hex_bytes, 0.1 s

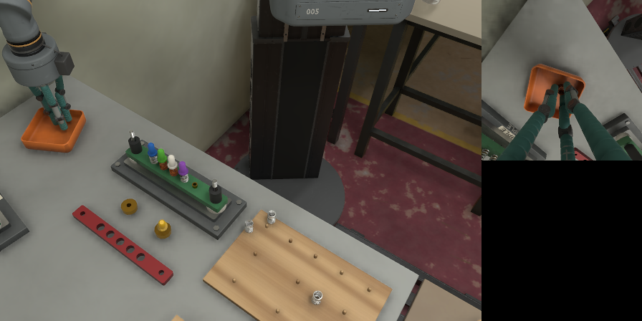R -408 707 706, 1 100 -1, 59 0 81, 16. Base. Camera 737, 0 77 64, 100 0 0

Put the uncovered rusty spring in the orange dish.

800800805800800800C2F800800800
